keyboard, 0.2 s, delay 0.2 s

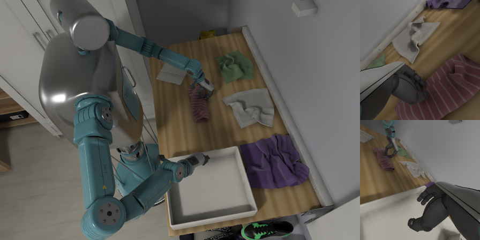R -37 978 395, -1 99 10, 82 -5 58, 50, tips 15 14 124, 21 79 125, 4 80 125. L 14 1108 858, -31 95 -7, -95 -31 -6, 14, tips 15 -33 124, 21 -61 125, 4 -62 125. Base. Camera 1915, -9 84 54, 99 11 0

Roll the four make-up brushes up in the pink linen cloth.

L> d3 r1 w1 j3 x14 index 1 1 1 middle 0 1 0
